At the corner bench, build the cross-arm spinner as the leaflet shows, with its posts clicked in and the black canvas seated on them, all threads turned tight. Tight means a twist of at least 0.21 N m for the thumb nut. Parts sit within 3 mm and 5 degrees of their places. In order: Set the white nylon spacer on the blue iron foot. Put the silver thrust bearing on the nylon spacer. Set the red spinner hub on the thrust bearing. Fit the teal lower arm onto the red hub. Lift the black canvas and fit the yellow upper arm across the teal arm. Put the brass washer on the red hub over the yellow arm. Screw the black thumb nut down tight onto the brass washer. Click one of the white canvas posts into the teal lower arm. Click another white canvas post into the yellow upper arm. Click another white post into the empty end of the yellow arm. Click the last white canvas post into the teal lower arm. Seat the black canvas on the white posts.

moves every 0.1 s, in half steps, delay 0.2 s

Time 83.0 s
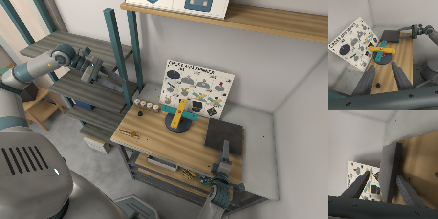C550 R590696345534519592493598482080e528729224 L461633393579562500499500400049e331625378

R438466510502476476500e536484465
R423480519502470470500e539480454
R415492521502466467500
R411496523502464465500
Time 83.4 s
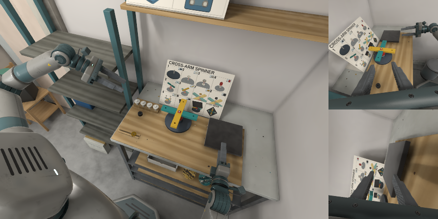C550 R583688342529517594502598482056e532727218 L461633393579562500499500400049e331625378

R411500523502464465500
R411500523502462465500e567464463
R411502520499462465500e575458469
R411502520501462463500e582456476
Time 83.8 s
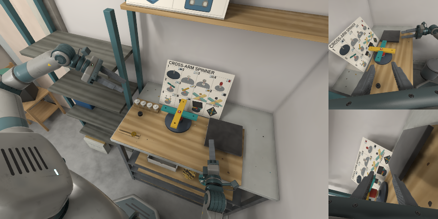C550 R570687346514512598523596485056e538724211 L461633393579562500499500400049e331625378

R411500520502464465500e582456487
R411502520502464465500
R411502520501464466500
R409502518499464465500
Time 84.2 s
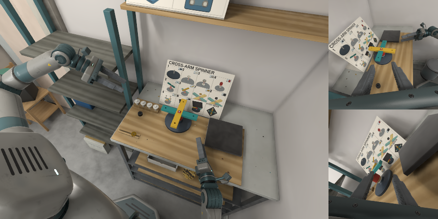C550 R555688350496511599544589492056e549718207 L461633393579562500499500400049e331625378

R411502517501462463500
R411502517501462463500e581454538
R412504518502462465500e580454548
R413504517501464466500e571458556
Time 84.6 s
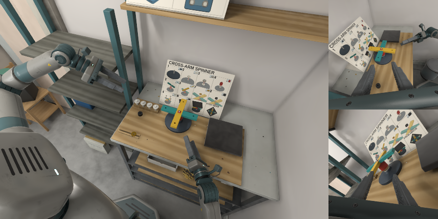C550 R541688353480513597562579503056e560712209 L461633393579562500499500400049e331625378

R412504516501464466500
R412504516501464463500
R412504516501462463500
R412504516501462463500
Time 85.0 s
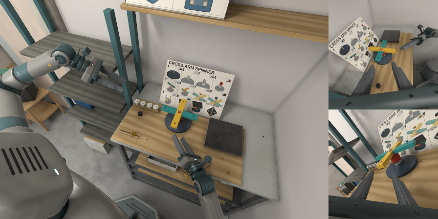C550 R525690357462519591575564518056e573705220 L461633393579562500499500400049e331625378

R413504514501462463500
R413504514499464465500
R415506516499464465500e524476605
R415506516499464465500e519476609
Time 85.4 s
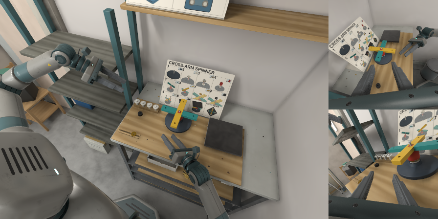C550 R513690359451526583581549533056e578703230 L461633393579562500499500400049e331625378

R416506514501464463500
R416506514501462463500
R418506513502462465500
R418506513499464465500
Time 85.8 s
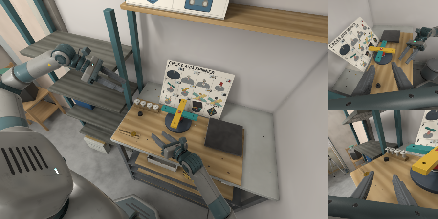C550 R499692362442537572581533548056e580699247 L461633393579562500499500400049e331625378

R419508514499464465500
R418506513499464465500
R421506513501464463500
R425506512501466466500
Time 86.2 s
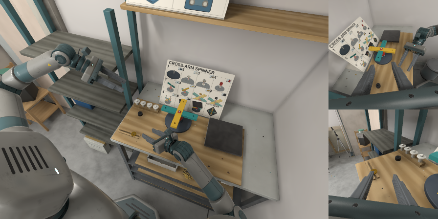C550 R486693365437548560575517564056e579696266 L461633393579562500499500400049e331625378

R435504510500470469500
R450504506500476477500
R470500504500486486500
hold
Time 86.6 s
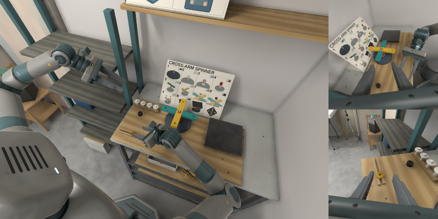C550 R474694367437560548563504578056e574690285 L461633393579562500499500400049e331625378

hold
R500498497
hold
hold
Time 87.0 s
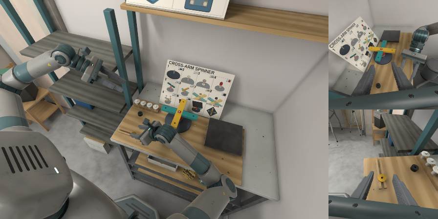C550 R470695368438564544558500581056e572688291 L461633393579562500499500400049e331625378

R496504501
R489510505
R477522514
R469532519
R469540519
R477542514
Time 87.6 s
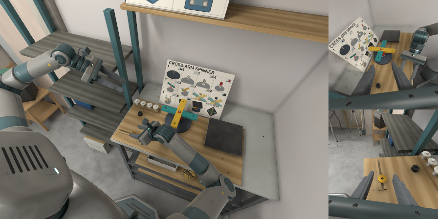C550 R468696369438564544558500581056e571689292 L461633393579562500499500400049e331625378

R489538508
R496532501
R499522499
hold
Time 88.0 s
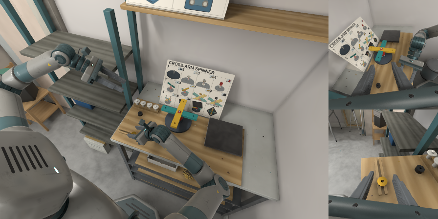C550 R464703372438564544558501581056e566692292 L460633393579562500499500400049e331625378

hold
hold
R500498497501498499460
R500498497501498499460
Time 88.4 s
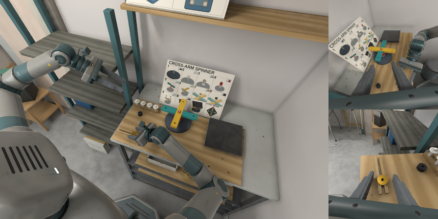C550 R464706372438564544558500581056e566694291 L461633393579562500499500400049e331625378

R500498497500500500460
R501498499500500500490
R501498499500500500490
R501498499500500500490
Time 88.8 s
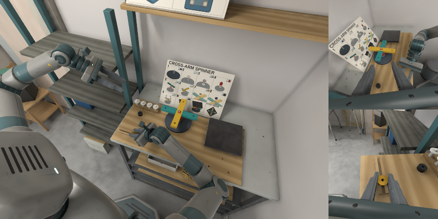C550 R464706372438564544558500582029e566694291 L461633393579562500499500400049e331625378

hold
R500486497e507490507
R503470497
R517454503501502501500
R538448511501504501500
R570446524500508500500
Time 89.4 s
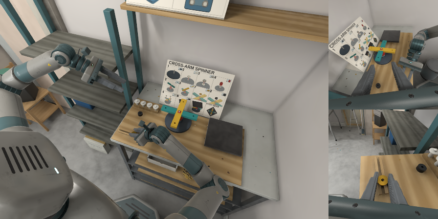C550 R464705372438565544558500581029e566693292 L461633393579562500499500400049e331625378

R597446534500510500500
R618446541500512500500
R625446543500514500500
R628446546500514500500
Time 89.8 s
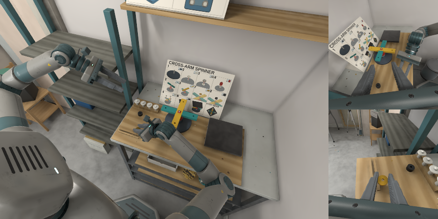C550 R472696376439564546561500579029e572687293 L461633393579561500499500400049e331625378

R628446546501516499500
R629444547501516499500
R629446544501514499500
R631444546500514500500
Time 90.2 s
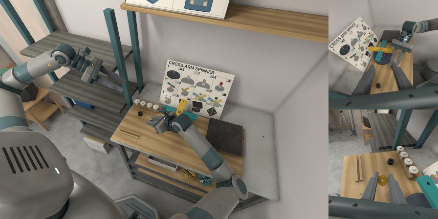C550 R493688383443564551566500575029e581679289 L461633393579562500499500400049e331625378

R631446546500514500500
R624448544501514501500
R614452540503514500500
R590468530501512499500
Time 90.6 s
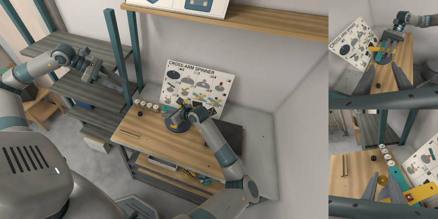C550 R513680391447565555572500569029e587671286 L461633393579562500499500400049e331625378

R563488519
R535510510500506500500
R517526503
R506524500
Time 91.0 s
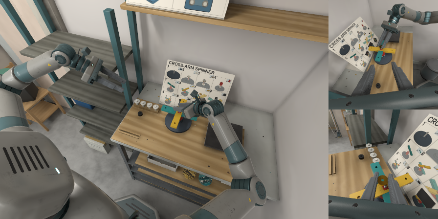C550 R529674397451564559576500565029e590666285 L461633393579562500499500400049e331625378

hold
R500504497
hold
hold
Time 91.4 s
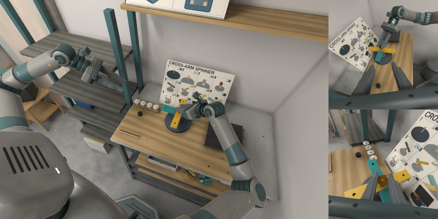C550 R531678398451564559577500563029e590667284 L461633393579562500499500400049e331625378

hold
R501504496500498500500
R501510496
R503514497
R501516499
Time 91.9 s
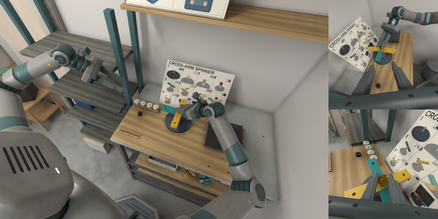C550 R531678398451564559577500564029e590668284 L461633393579562500499500400049e331625378

R500516497
R500516497
R500510497
hold
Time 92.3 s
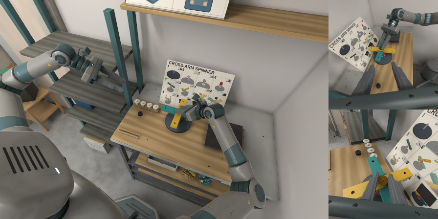C550 R531681398451564559577500564029e590669283 L461633393579562500499500400049e331625378

R500500497
hold
hold
R500498497500500500518
hold
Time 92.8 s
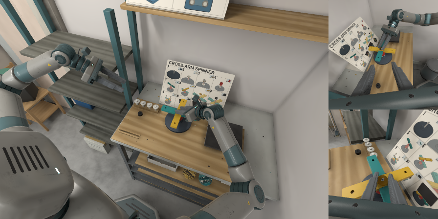C550 R531683398451564559577500564029e590670283 L461633393579562500499500400049e331625378

hold
hold
R500490497 L500490497
R500476497 L500476497
R492462500499502499510 L494458503500496500500e507482504
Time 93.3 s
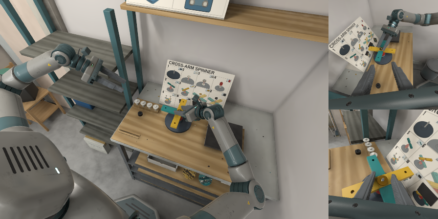C550 R531683398451564559577500564047e590670283 L461633393579562500499500400049e331625378

R476456504492508497500 L481444512500492500500e497474497
R452464511485514496500 L461444529501482499500e482476484
R426480516476522493500 L436454548500472497500
R408496520470526490500 L417468567501462496500
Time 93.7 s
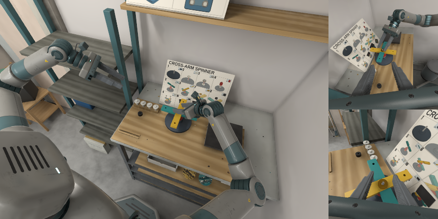C550 R529678398453566558578501563057e590667285 L459627394579562501502500400049e331623378

R398502521466530488500 L404476576501456496500
R395506521465530490500 L400480580501454496500
R396506522463532488500 L398480579501452496500
R396506520463530488500 L398480579501452496500
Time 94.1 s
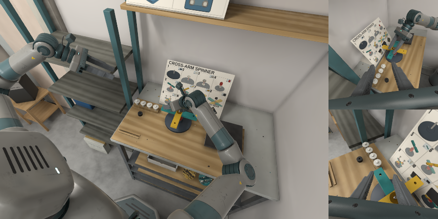C550 R515677402464577552586506550057e583661299 L446622405578560518522500402049e324621372

R396506520465530487500 L400480578503454497500
R395504518466530488500 L410482568503458497500
R395504518466532488500 L428484553501468499500
R395504518466532488500 L454488533501478499500
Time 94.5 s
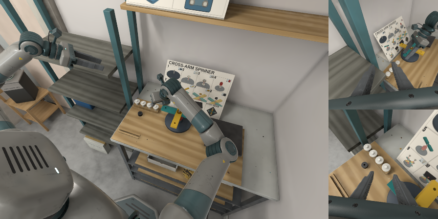C550 R498678405477589540594509534057e568653318 L430619418572558537546500411049e315621362

R396506517465532490500 L477492517
R402516514465530490500e357448571 L491496506
R416534509465530490500e369448557
R438556505466528488500e383466541
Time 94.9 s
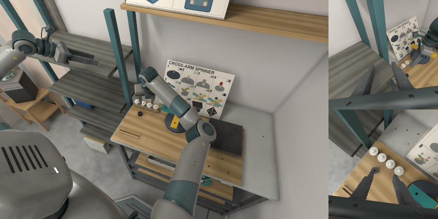C550 R481680409488596525599508515057e548645333 L422618424568557546556500417049e312621358

R465582498469528488500e408478528
R485590496475524491500e430498517
R497578494482518493500
R502552493489512497500
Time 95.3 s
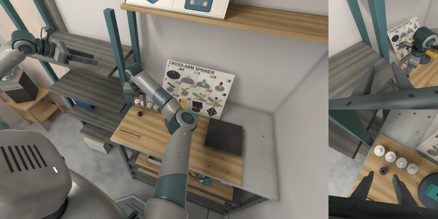C550 R471689410497600507600503498057e528638341 L422618424568557546557500418049e312621358

R500528494
hold
hold
hold
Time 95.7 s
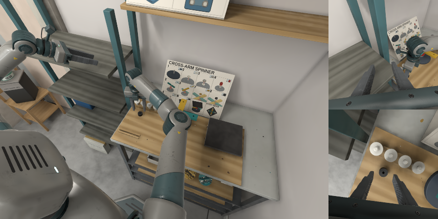C550 R471698409500600500600500491057e523640342 L422618424568557546557500418049e312621358

hold
R503510497
R503522497
R503542497
R503552497
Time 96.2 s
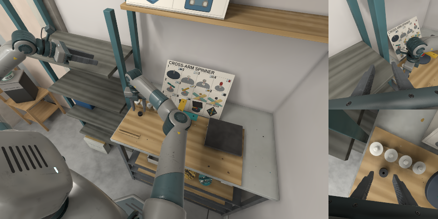C550 R471699409500600500600500491057e523640342 L422618424568557546557500418049e312621358

R501552496
R500540497500500500500
R500524497
R500510497
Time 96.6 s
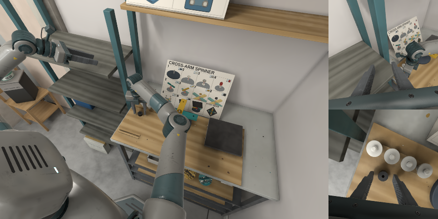C550 R471707409500600500600500491057e523644341 L422618424568557546557500418049e312621358

hold
hold
R501498496500500500460
R501498496500500500460
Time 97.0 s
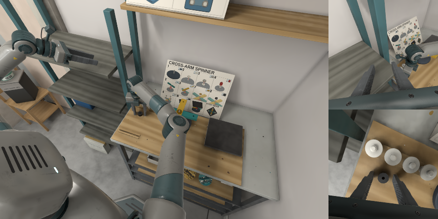C550 R471710409500600500600500491057e522646341 L422618424568557546557500418049e312621358

R500498497500500500462
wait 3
R500488497500498500500 L507502493500498500516
R501474496500494500500 L520508489500496500500
R503444497500486500500 L543522478500492500500
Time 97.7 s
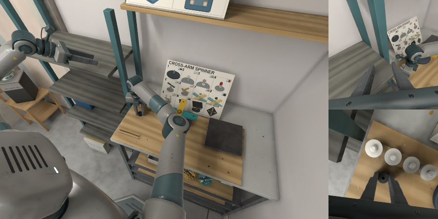C550 R471710409500600500600500491030e522646341 L422618424568557546557500418049e312621358

R503410497500478500500 L570538466499488501500
R510386496500468500500 L590550455499486501500e544502552
R523378492500460500500 L604560449499484501500e563500567
R547390485500456500500e540426498 L611562445499482501500
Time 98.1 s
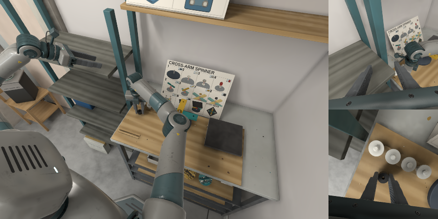C550 R471703410500600500600500497030e523642341 L427621422566557549560500420065e314622361

R570414480500452500500e564432488 L614564442499482501500
R591438476500452500500 L617564442499480501500
R605460473499450501500 L615566444499480501500
R612470472499450501500 L615564444499480501500
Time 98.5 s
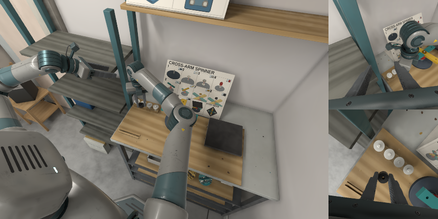C550 R477686408500600500598499520030e529630341 L444631414560559554567500426065e325622373

R616478471499450501500 L614566442499482501500
R618480469500450500500 L614564442499482501500e684518584
R619480468499450499500 L613566441499480501500
R619480468499450499500 L613566441497480503500
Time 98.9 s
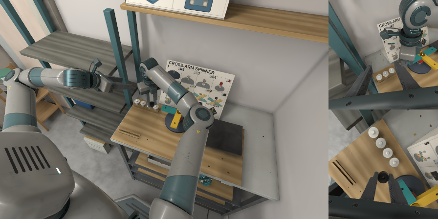C550 R494680405500600500589500546030e544626336 L462642406553560560575500433065e349624390

R619482468499450499500 L613566441497480503500e703528540
R616482471500452500500 L614564442499480501500e696504524
R614482471500454500500e570478452 L613566441499482501500e689472509
R598488475500460500500e560480456 L613566441499482501500e681448494
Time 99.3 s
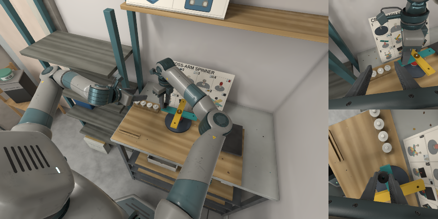C550 R513677400500600500572500569030e558625329 L480653398546561564581500442065e381628400

R575498480500468500500 L611564442499482501500e677434482
R547514485500480500500 L611566442499482501500e679428466
R524526493 L610566444499480501500e680428451
R510528496500472497500 L608564445497482503500e669426439
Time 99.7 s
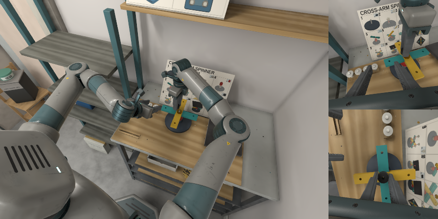C550 R530676397500600500554500584030e569622322 L499664389539562568587500451065e411622400

R503518497500432497500 L603560448497482503500e660436429
R499508496500394500500 L587556455497484500500e630466436
R497500497500370500500 L563554464497488500500e593498452
R497498497500360500500 L539550477e554524473
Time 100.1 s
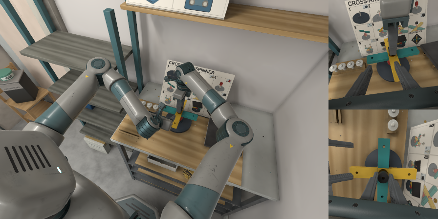C550 R533680396500600500540500592030e571624321 L517675381530563571592500460065e440611392

R497498500500358500500 L517546489
R497498500500356500500 L504534496
R497498500500356500500 L500520497
R499498499500356500500 L497508497500500500460
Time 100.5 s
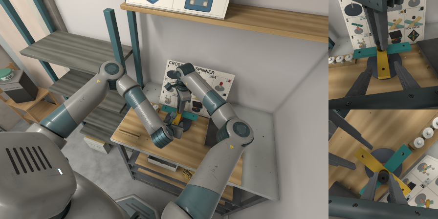C550 R533680396500600500468500595030e571624320 L526684376526564572594500466065e453611385

R499498499500356500500 L499502499500500500460
R499498499499356499500 L499500499500500500460
R497498500500356497500 L499498499500500500464
R497498500501380499500
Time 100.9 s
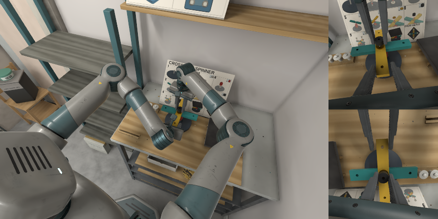C550 R533680396500600500410500544030e571624320 L526686376526564572594500466036e454614385

R499498499501422499500
R499496499500462500500
hold
hold
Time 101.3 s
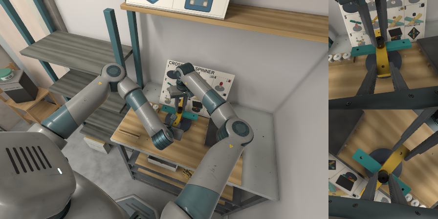C550 R533680396500600500403500477030e571623320 L526686376526564572594500466035e454614385

R497498497
hold
hold
L497498500
